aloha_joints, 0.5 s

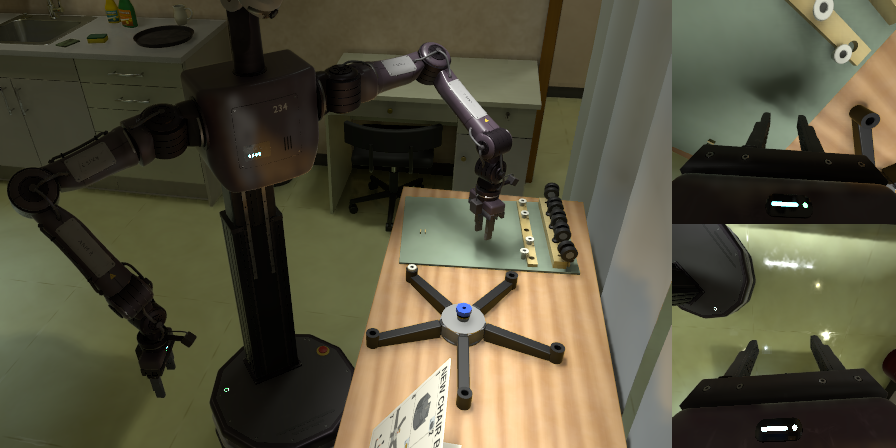R joints 69 79 -120 108 -41 -18 -128, 286 -381 2, 0 0 -100, 86 -50 0, 75. L joints 87 101 -119 94 -57 -2 -13, 271 571 85, 1 0 -100, 100 -9 1, 38. Torso joints 828. Base. Camera 1361 -419 1127, -74 35 -58, 45 89 -4
[1.522, 1.766, -2.083, 1.638, -1.000, -0.027, -0.224, 0.35, 1.203, 1.379, -2.098, 1.886, -0.723, -0.312, -2.226, 0.68, 0.828, 0.000, 0.000, 0.000]

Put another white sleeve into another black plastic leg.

[1.572, 1.766, -2.129, 1.515, -1.007, 0.031, 0.053, 0.35, 1.200, 1.374, -2.099, 1.882, -0.718, -0.312, -2.226, 0.68, 0.830, 0.000, 0.000, 0.000]
